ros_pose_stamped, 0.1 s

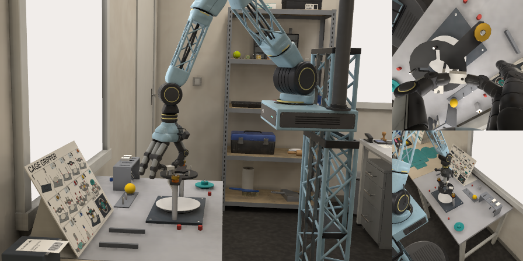R 566 232 172, 0 0 -100, 77 64 0, 29, tips 0 -27 157, 30 94 176, 0 25 159, -30 100 175. Base. Camera 515 1873 574, -3 -99 -15, -100 2 3
pose: {position: {x: 0.5658, y: 0.2316, z: 0.1724}, orientation: {x: -0.425, y: -0.905, z: -0.001, w: 0.002}}
gripper: {position: 0.0292}
thumb: {thumb_x: 0.0000, thumb_y: -0.0274, thumb_z: 0.1571}
index: {index_x: 0.0303, index_y: 0.0940, index_z: 0.1758}
middle: {middle_x: 0.0000, middle_y: 0.0251, middle_z: 0.1589}
ring: {ring_x: -0.0303, ring_y: 0.0995, ring_z: 0.1748}
base: {forward: 0.0000, left: 0.0000, turn_left: 0.000}

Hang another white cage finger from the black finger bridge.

pose: {position: {x: 0.5655, y: 0.2316, z: 0.1658}, orientation: {x: -0.425, y: -0.905, z: -0.001, w: 0.002}}
gripper: {position: 0.0144}
thumb: {thumb_x: 0.0000, thumb_y: -0.0119, thumb_z: 0.1499}
middle: {middle_x: 0.0000, middle_y: 0.0009, middle_z: 0.1455}
ring: {ring_x: -0.0303, ring_y: 0.0993, ring_z: 0.1749}
